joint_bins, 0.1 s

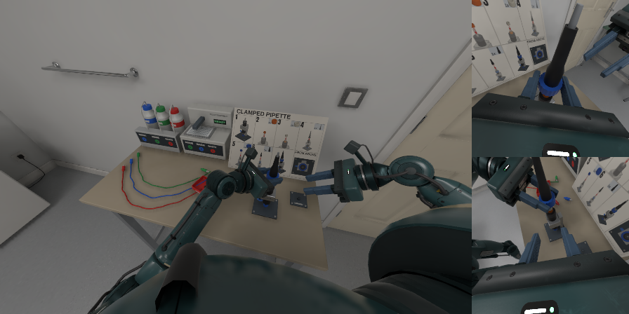R joints -49 58 43 131 -81 56 -43, 339 -308 218, 49 59 -64, 78 -63 1, 42. L joints 25 -7 -48 94 39 -52 156, 414 -230 197, 26 -88 -39, -96 -28 -1, 40. Torso joints 485. Base. Camera 110 -21 599, 71 -18 -68, -25 -97 0

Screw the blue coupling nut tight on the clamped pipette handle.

128 128 128 128 128 128 128 98 127 129 128 127 129 129 127 3 128 128 128 128
